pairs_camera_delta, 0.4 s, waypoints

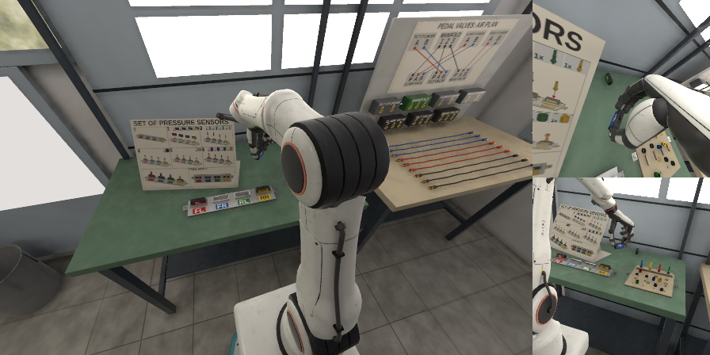R -32 -121 848, -1 70 71, 37 -66 66, 49, tips 22 32 176, 34 100 178, 8 103 178, -14 60 80, -31 60 73. Base. Camera 1492, 0 -72 -70

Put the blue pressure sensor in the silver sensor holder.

position x=-67 y=+34 z=-78 rotation rx=-0.8 ry=+14.9 rz=+14.2 grip=-15 thumb thumb_x=+0 thumb_y=+15 thumb_z=-3 index index_x=-1 index_y=-7 index_z=-1 middle middle_x=+0 middle_y=-8 middle_z=-2 ring ring_x=+0 ring_y=+0 ring_z=+0 little little_x=+1 little_y=+0 little_z=+0 | base forward=+0 left=+0 turn_left=+0.0
